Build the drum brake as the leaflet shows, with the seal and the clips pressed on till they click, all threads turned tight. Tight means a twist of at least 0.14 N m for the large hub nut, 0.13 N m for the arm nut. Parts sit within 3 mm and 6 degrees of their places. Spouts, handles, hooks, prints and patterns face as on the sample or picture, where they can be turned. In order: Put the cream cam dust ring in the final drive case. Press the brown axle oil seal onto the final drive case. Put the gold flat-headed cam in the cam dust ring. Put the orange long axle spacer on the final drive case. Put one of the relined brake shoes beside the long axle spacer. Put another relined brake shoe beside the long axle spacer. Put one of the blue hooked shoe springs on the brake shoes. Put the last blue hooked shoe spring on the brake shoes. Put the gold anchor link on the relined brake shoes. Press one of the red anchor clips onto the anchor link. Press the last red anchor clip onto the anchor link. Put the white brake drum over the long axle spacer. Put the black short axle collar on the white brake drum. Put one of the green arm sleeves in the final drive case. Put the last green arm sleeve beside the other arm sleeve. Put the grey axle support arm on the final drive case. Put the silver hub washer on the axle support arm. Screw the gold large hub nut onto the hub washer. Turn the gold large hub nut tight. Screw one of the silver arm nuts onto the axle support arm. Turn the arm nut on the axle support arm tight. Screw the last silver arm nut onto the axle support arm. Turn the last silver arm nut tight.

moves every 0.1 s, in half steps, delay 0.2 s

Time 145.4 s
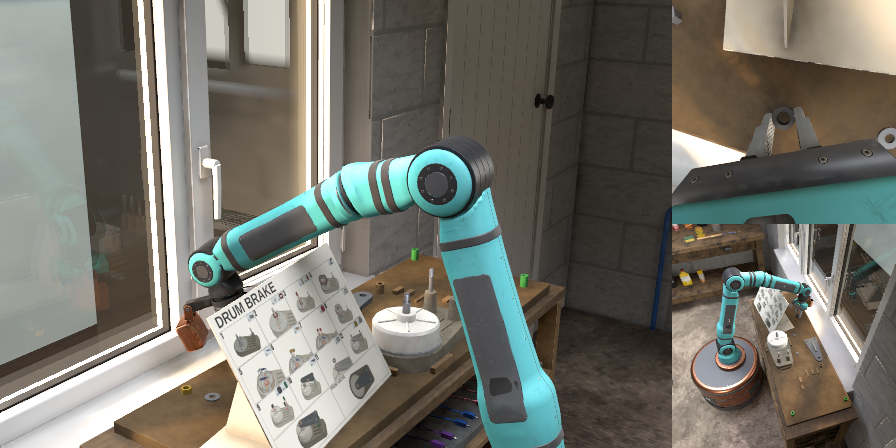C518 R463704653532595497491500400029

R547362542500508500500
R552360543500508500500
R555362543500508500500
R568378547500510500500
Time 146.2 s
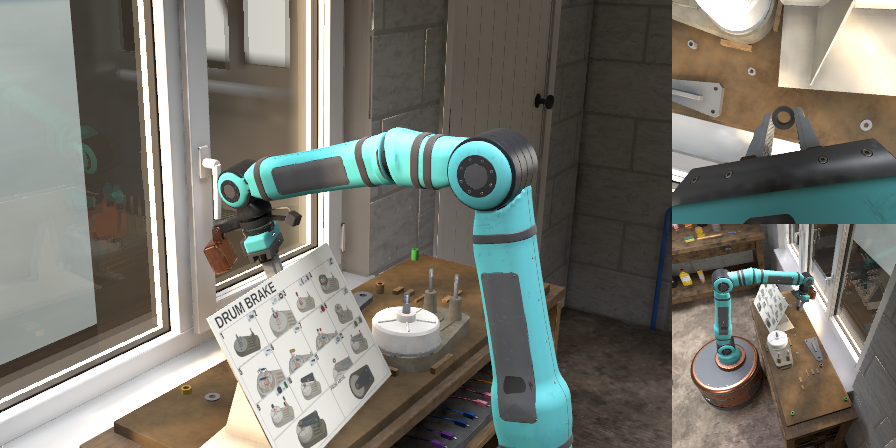C518 R479667666531595494481500402029

R643468537500522500500
R647478522500522500500
R649492507501522498500
R648510492501520497500
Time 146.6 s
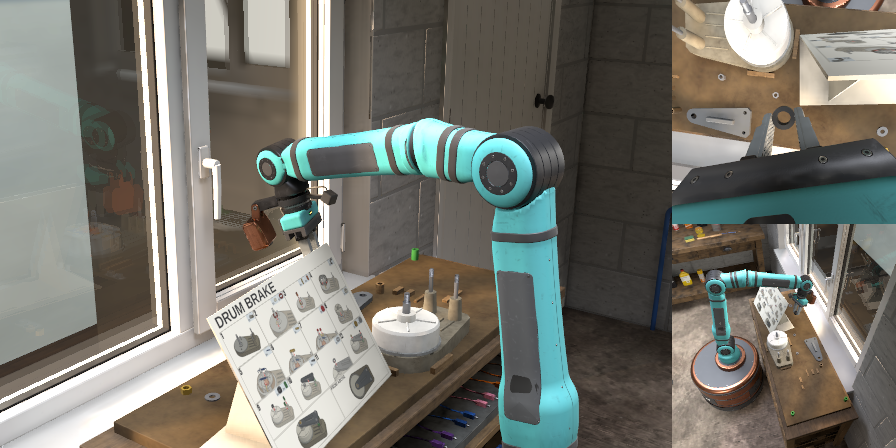C518 R503660674530595490468500405029

R647526479501520497500
R643538465500520500500
R634544458500518500500
R609542460500514500500
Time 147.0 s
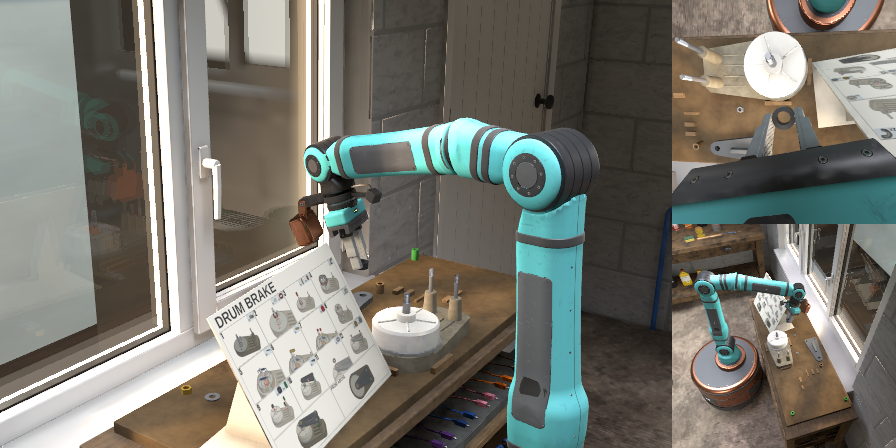C518 R523662673530595487459500409029

R578536468500510500500
R544524480
hold
hold
